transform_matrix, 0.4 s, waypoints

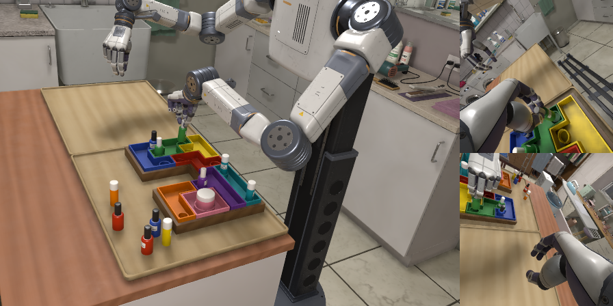R 477 -421 198, 0 0 -100, 58 82 0, 28, tips 15 25 124, 24 69 125, 6 69 125, -10 40 66, -21 39 60. L 354 -163 117, 1 -11 -99, -3 99 -11, 6, tips 15 -35 124, 24 -57 125, 5 -56 125, -10 -42 56, -22 -42 51. Base. Camera 854 952 715, -45 -74 -49, -88 46 12
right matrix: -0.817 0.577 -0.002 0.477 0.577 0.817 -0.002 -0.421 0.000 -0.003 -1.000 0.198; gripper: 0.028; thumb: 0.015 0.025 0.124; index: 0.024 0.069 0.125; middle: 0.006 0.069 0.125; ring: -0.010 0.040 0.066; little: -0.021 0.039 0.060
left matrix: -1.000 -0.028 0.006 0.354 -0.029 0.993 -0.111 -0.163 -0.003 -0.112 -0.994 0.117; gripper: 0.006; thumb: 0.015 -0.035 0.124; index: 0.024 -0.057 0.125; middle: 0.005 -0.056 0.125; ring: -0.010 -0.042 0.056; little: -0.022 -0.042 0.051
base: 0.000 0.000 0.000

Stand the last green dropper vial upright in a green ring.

right matrix: -0.817 0.577 -0.002 0.477 0.577 0.817 -0.002 -0.421 0.001 -0.003 -1.000 0.198; ring: -0.010 0.041 0.066
left matrix: -1.000 -0.028 0.004 0.354 -0.028 0.992 -0.122 -0.162 -0.001 -0.122 -0.993 0.113; gripper: 0.000; thumb: 0.015 -0.047 0.120; index: 0.022 -0.050 0.122; middle: 0.005 -0.050 0.122; ring: -0.010 -0.043 0.056; little: -0.021 -0.042 0.051
